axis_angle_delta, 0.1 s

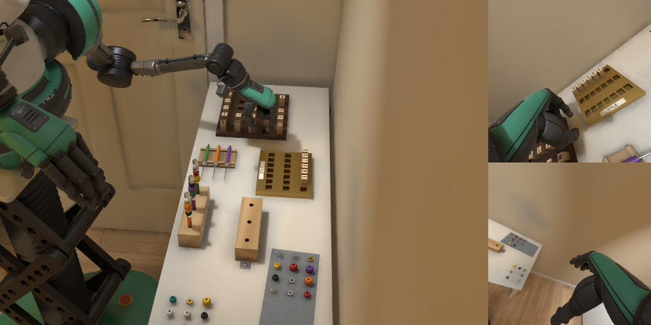R 368 -308 479, -1 0 -100, 100 0 -1, 96, tips 15 -12 123, 21 106 124, 4 106 125, -13 107 122, -28 104 102. L 458 369 91, 1 0 -100, -97 -22 -1, 12, tips 15 -27 125, 15 -66 125, 6 -44 74, -10 -40 66, -21 -39 59. Base. Camera 795 -789 1036, -24 71 -66, 95 31 0

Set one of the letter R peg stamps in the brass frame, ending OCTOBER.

right position: 0.0 0.0 0.0; rotation: -0.85 -0.53 -0.09 0.1; thumb: 0.0 0.0 0.0
left position: -4.6 3.2 -0.3; rotation: 0.04 1.00 -0.02 0.4; gripper: 1.2; thumb: 0.0 -0.1 0.0; index: 0.0 0.0 0.0; middle: -0.1 0.0 0.0; ring: 0.0 0.0 0.0; little: 0.0 0.0 0.0
base: 0.0 0.0 0.0
